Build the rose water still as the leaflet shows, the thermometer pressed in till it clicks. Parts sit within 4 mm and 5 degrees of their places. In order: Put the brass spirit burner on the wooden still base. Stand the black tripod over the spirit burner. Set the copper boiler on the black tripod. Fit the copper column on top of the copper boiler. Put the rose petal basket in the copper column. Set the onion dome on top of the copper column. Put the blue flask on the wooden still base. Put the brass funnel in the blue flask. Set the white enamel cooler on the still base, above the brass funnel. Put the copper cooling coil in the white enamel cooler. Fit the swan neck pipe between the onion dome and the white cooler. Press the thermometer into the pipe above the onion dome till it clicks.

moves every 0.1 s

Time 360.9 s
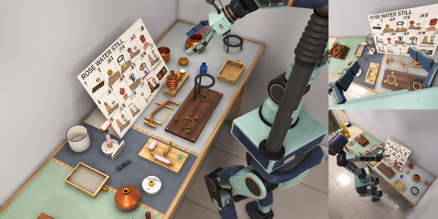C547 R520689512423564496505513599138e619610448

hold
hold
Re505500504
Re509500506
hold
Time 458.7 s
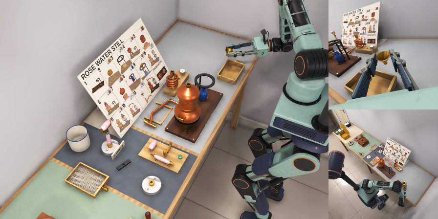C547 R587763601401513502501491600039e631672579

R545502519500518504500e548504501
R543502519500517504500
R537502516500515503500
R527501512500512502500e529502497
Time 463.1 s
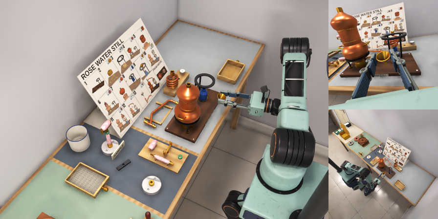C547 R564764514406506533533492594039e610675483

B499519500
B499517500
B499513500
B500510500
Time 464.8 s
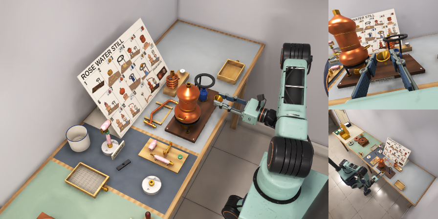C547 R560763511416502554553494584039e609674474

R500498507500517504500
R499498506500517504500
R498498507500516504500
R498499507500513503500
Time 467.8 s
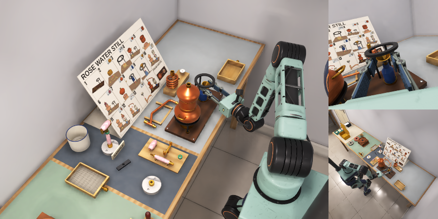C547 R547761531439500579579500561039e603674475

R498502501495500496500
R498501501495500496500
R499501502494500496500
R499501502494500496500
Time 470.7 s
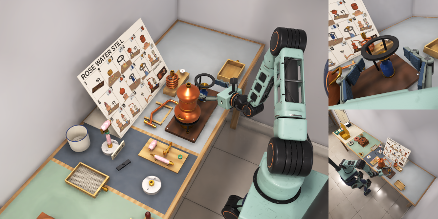C547 R547764532442531576579500561115e596656469

R512498485
R515498481
R516498480
R516498481
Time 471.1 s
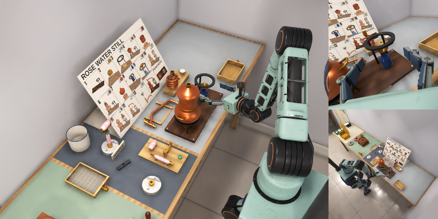C547 R552763525442531576580500561115e600654467

R512497486
R508494492500499500500
R503486500499498499500
R500476506498497497500
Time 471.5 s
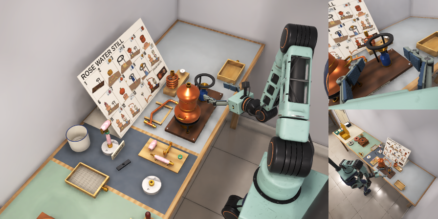C547 R556758521441532574578500562115e602650465

R495464511498496496500
R490457513497495495500
R483452512496494494500
R479452508496493494500
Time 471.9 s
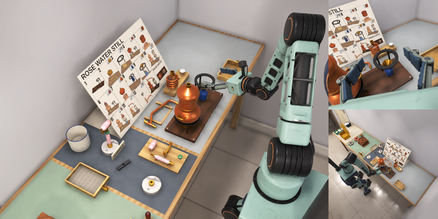C547 R550740526438541567573497568115e597632450

R473453503496493493500
R468457498496493493500
R462462492495493493500
R461467488495493493500
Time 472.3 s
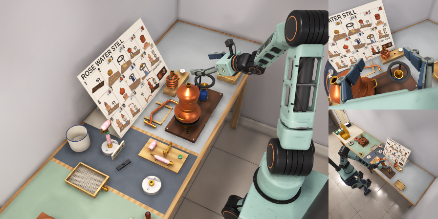C547 R536722524437552558565495576115e590618432

R458473483496493493500
R454477479496493494500
R453484476496493494500
R453488474496493494500
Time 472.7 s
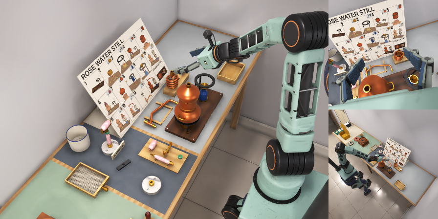C547 R517714515437561548556493583115e585613421

R454493472496494495500
R453497471496495495500
R453501471497495495500
R454503471497495496500
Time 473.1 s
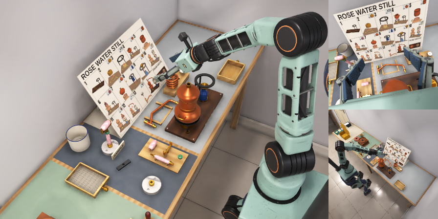C547 R497713503439568540549493587115e579612417

R455506470496495496500
R455508470497495496500
R454511470497495496500
R456513471497496496500
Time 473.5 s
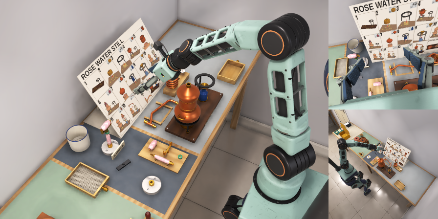C547 R479716492440573533542494590115e570614417

R457514471497496496500
R456515472498496496500
R455517472498496496500
R456519473498496497500
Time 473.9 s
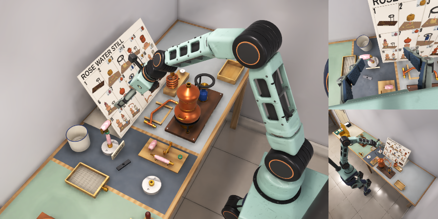C547 R460722480443578527537495593115e555618415

R456520475498496497500
R456522476497496496500
R456524477497496496500
R456526480498497497500
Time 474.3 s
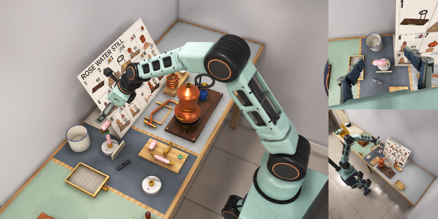C547 R441732470447582520531497595115e538627413

R457528484498497497500
R456530486498496497500e464535504
R458532493498495497500
R460533498498496497500
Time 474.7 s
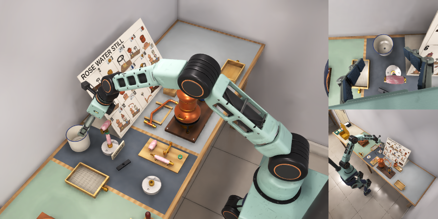C547 R420747465451586513525499597115e521642414

R467531504498497498500
R476527508499497499500
R486520510
R493513505
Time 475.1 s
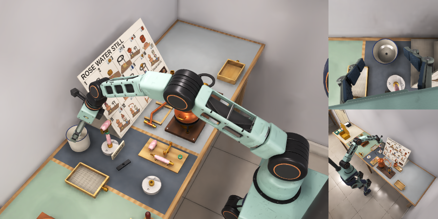C547 R411757468453588511522500598115e512658418

R497506502500500501500
hold
hold
hold
R499505501
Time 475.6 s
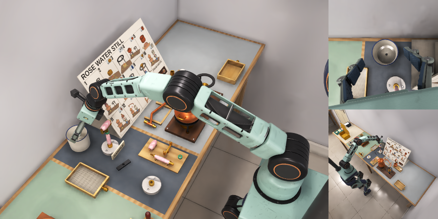C547 R410758468452587511521500598115e511660419

R496511502
R493521504499500499500
R491526505
R492527504500500500500
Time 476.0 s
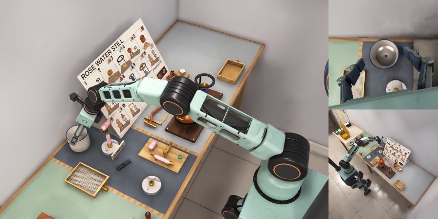C547 R408766470453588510522501598115e509668421

R492522502
R494516501
R496511501
R498505501
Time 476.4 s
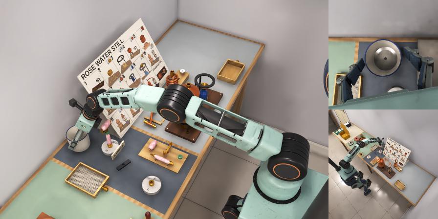C547 R405774470453588510522500598115e507676422

R499502500
hold
hold
R500500500500500500466
hold
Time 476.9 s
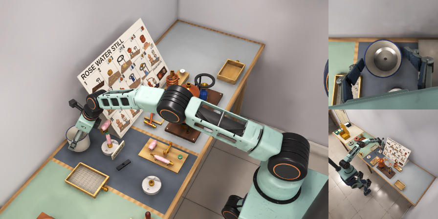C547 R405774470453588510522500598114e507677422

R500500500
hold
hold
hold
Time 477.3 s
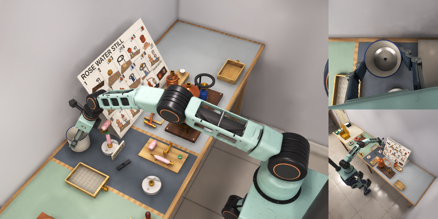C547 R405774471453588510522500598088e507677422

R500497500
R500492500500500500490
R500481500
R501471500
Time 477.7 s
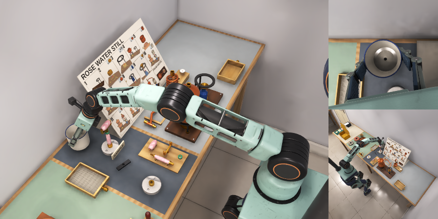C547 R405769470453588510522500598088e507675422

R503459499
R507452499
R511447498
R516448498
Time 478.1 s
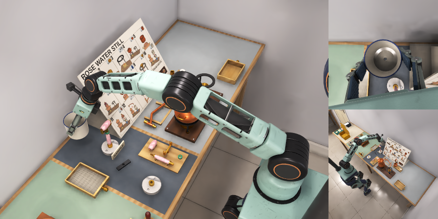C547 R409749470452587510522500598088e511661419

R521451498
R527453499
R533458503
R539465509500502499500
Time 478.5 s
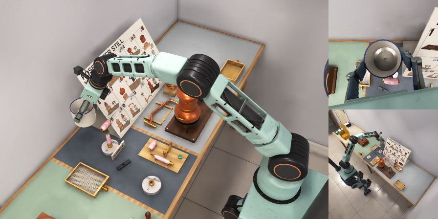C547 R421730470453587511522500598088e521643415

R543474517500506499500
R543482525500509500500
R543489532500510500500
R544494535500511499500
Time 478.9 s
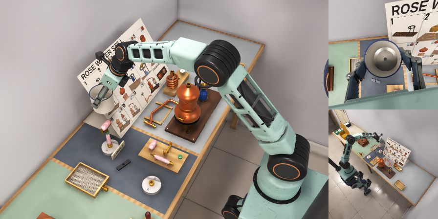C547 R440723481454587517534500594088e532631414

R542497534499512499500
R542499534500513500500
R544500534500513500500
R545501533500513499500
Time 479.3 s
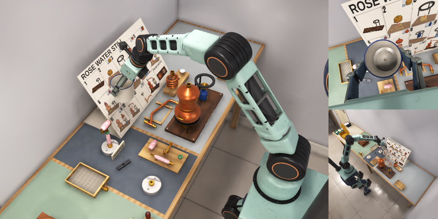C547 R458723495458587524551501586088e539627416

R544502531500513499500e514493506
R546503530500512500500e514493507
R546502528500512500500e513494505
R547503527500512499500
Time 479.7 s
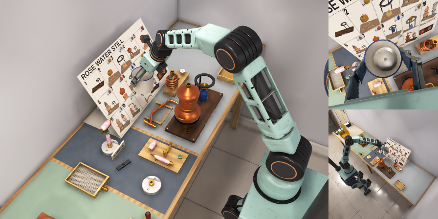C547 R478724508464588532566501575088e544624419

R547504527500512499500
R548505527500511500500
R549505524500511500500
R549505523500511499500
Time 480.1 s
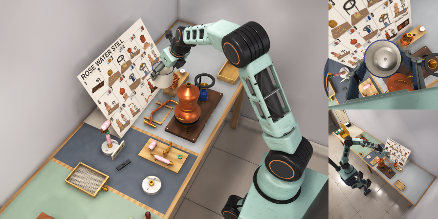C547 R499727519470588537578501562088e549623421

R549505522501511499500
R548507521500510500500
R550507521500510500500
R550507520500510500500
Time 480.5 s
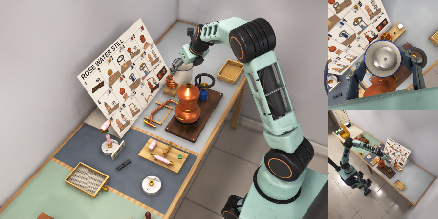C547 R521730528476588542587500550088e554622425

R550507518500510499500
R547508516500509499500
R540508513501508500500
R532507510501506500500
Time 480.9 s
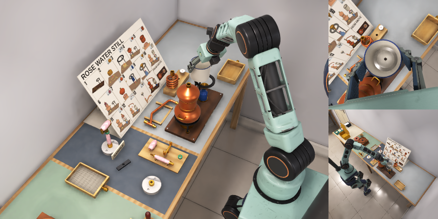C547 R540734534481587545592500538088e558623430

R521506506500504500500
R510507503
R503506501
hold
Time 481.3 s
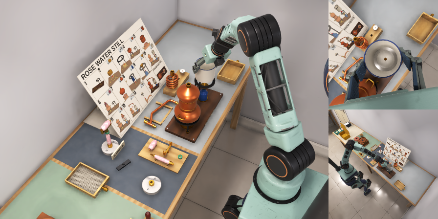C547 R544736535482588545593500536088e560624433

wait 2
R500500500
R501501500
R501502499500501500500
R501503499
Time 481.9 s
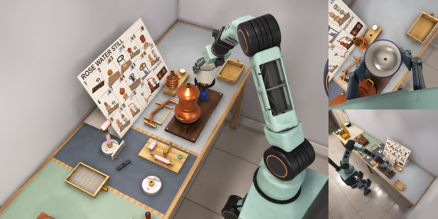C547 R544737535483588545593500536088e560624433

R501504499
R501505499
R500504499
R500504500
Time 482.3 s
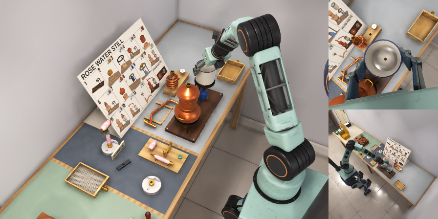C547 R544739535483588545594500535088e560624434

R501504500
R501504500
R500503500
R500503500
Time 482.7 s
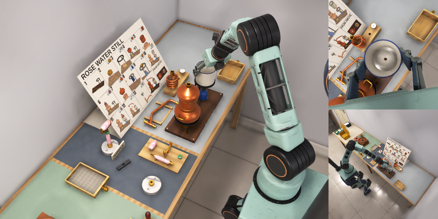C547 R544741535483588545594500535088e560625435

hold
R500500499
hold
hold
R500501500500500499521
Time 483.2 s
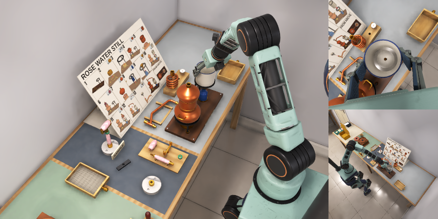C547 R544741535483588545594500535088e560625435

hold
hold
hold
hold
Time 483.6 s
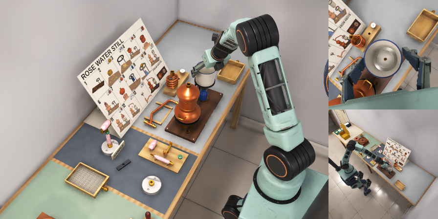C547 R544742535483588545594500535109e560625435

hold
R500497499
R501492498
R502486496
R502480494
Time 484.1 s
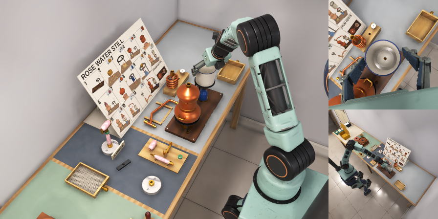C547 R545738534484588545594499535109e560624433

R497475498
R490474506500500501500
R479478515501499501500
R466485522502499500500
